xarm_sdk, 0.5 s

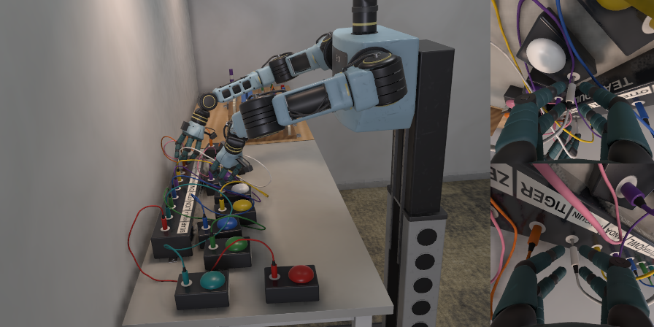R 622 -310 128, 46 29 -84, -51 86 1, 19, tips 19 -18 131, 19 17 131, -19 18 131, -19 -17 131. L 473 -163 106, 33 -38 -86, 70 71 -5, 19, tips 19 18 131, 19 -17 132, -19 -18 131, -19 17 131. Base. Camera 355 1197 705, 3 -92 -38, -100 0 -8
right.set_servo_cartesian([622.3, -310.4, 127.9, 179.0, 33.1, -149.9])
right.set_gripper_position(142)
right.move_thumb(18.6, -17.6, 131.2)
right.move_index(18.6, 17.3, 131.2)
right.move_middle(-18.6, 17.7, 131.0)
right.move_ring(-18.6, -17.2, 131.0)
left.set_servo_cartesian([472.7, -163.1, 105.7, -176.9, 30.1, 137.1])
left.set_gripper_position(143)
left.move_thumb(18.6, 17.8, 131.1)
left.move_index(18.6, -17.1, 131.5)
left.move_middle(-18.6, -17.9, 131.2)
left.move_ring(-18.6, 17.4, 131.1)
base.move(0.0, 0.0, 0.0)

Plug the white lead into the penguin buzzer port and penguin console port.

right.set_servo_cartesian([618.4, -306.8, 127.7, 179.0, 33.1, -149.9])
right.set_gripper_position(68)
right.move_thumb(18.6, -12.8, 129.9)
right.move_index(18.6, 10.9, 129.9)
right.move_middle(-18.6, 12.1, 129.7)
right.move_ring(-18.6, -12.0, 129.7)
left.set_servo_cartesian([468.0, -164.6, 106.0, -176.8, 30.1, 137.2])
left.set_gripper_position(52)
left.move_thumb(18.6, 12.3, 129.9)
left.move_index(18.6, -8.8, 129.2)
left.move_middle(-18.6, -11.0, 129.9)
left.move_ring(-18.6, 10.3, 129.7)
base.move(0.0, -0.2, 0.0)
